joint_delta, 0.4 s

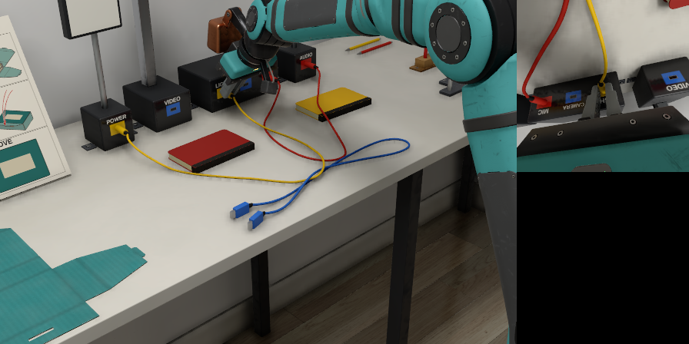R joints 10 21 87 17 34 -25, 985 -119 51, 63 6 -78, -9 100 0, 11. Camera -159 626 600, 72 -51 -48, -59 -80 -3

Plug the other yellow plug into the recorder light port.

R500497502499501502516
